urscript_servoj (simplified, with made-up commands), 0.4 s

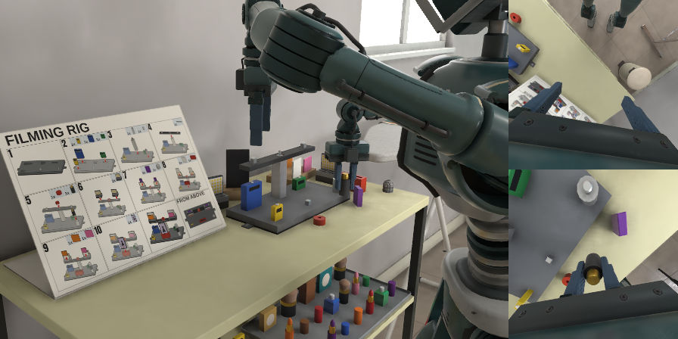R joints 96 113 -111 126 -101 79 87, 238 -465 81, 0 0 -100, -95 -31 0, 28. L joints 114 12 -89 87 -67 97 -103, 416 -12 324, 0 0 -100, 0 100 0, 110. Torso joints 485. Base. Camera 296 927 534, 13 -95 -29, -99 -14 1
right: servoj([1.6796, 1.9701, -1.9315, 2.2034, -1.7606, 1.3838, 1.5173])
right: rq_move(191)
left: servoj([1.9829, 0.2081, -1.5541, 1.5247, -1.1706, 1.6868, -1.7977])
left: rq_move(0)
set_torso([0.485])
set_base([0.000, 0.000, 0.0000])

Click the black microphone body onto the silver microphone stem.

right: servoj([1.7206, 1.9705, -1.7989, 1.9790, -1.6557, 1.5082, 0.9783])
right: rq_move(211)
left: servoj([1.9819, 0.2084, -1.5547, 1.5255, -1.1714, 1.6861, -1.7977])
set_base([0.000, 0.000, -0.0001])
